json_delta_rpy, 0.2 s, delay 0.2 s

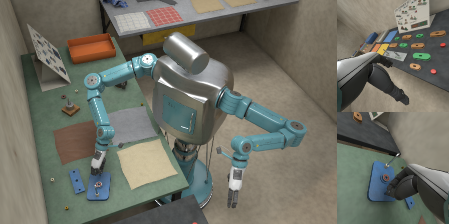R 544 -200 62, 0 0 -100, 99 10 0, 1, tips 14 36 124, 20 47 123, 3 58 125. L 400 430 282, 0 0 -100, -88 -47 0, 96, tips 15 12 123, 21 -106 124, 4 -106 125. Base. Camera 1139 559 1512, -58 -36 -73, -55 83 3

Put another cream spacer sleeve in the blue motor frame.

{"right": {"position": {"x": -0.1, "y": 0.1, "z": -1.8}, "grip": 0.00}}
